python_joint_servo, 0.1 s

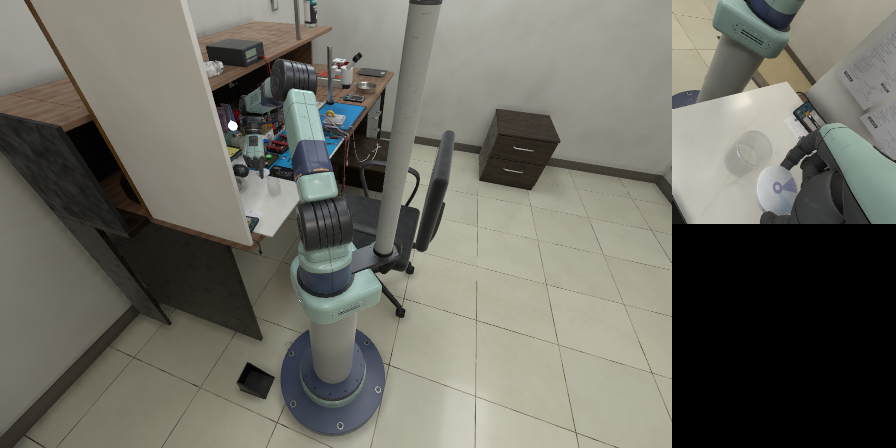R joints 99 53 20 66 0 97 -153, 61 -522 75, 0 0 -100, 32 95 0, 30, tips 15 16 124, 15 76 125, 6 45 62, -10 43 56, -22 42 51. Camera 214 477 698, -31 -66 -68, -91 42 0
arm.servo_j([1.728, 0.923, 0.343, 1.152, 0.005, 1.688, -2.674])
arm.gripper.move(0.030)
arm.move_thumb(0.015, 0.016, 0.124)
arm.move_index(0.015, 0.076, 0.125)
arm.move_middle(0.006, 0.045, 0.062)
arm.move_ring(-0.010, 0.043, 0.056)
arm.move_little(-0.022, 0.042, 0.051)

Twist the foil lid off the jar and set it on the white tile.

arm.servo_j([1.726, 0.972, 0.329, 1.072, 0.105, 1.656, -2.513])
arm.gripper.move(0.015)
arm.move_thumb(0.016, 0.034, 0.121)
arm.move_index(0.017, 0.058, 0.121)
arm.move_ring(-0.011, 0.043, 0.056)
arm.move_little(-0.021, 0.042, 0.051)
